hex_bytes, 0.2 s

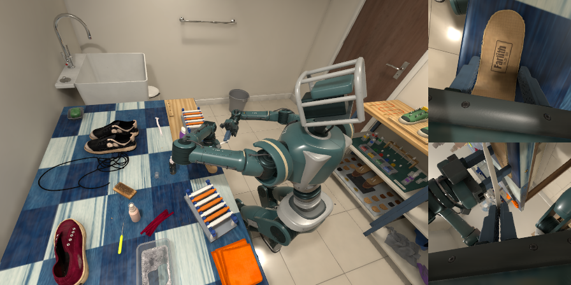R 147 777 835, -33 23 -92, 45 89 6, 5. L 55 839 722, 8 97 -24, -94 0 -33, 60. Base. Camera 1594, 7 69 72, 100 -10 0

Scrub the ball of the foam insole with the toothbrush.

7F57E87FC800800800FFF800800800800800800818800800800
